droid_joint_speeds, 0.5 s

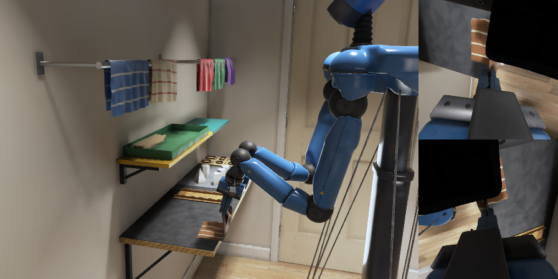R joints -31 10 109 -4 -103 -60, 481 6 889, 28 8 -96, 96 -2 28, 3. L joints -14 4 117 1 -104 -77, 483 112 888, 27 -9 -96, -96 2 -27, 6. Torso joints 667. Base. Camera 213 1439 1468, 24 -95 -22, -97 -25 2

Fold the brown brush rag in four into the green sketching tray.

[0.12, 0.20, -0.31, 0.09, 0.02, -0.08, 1.00, 0.05, 0.22, -0.31, 0.03, -0.01, -0.04, 0.93, 0.000, 0.000, 0.000, 0.000]
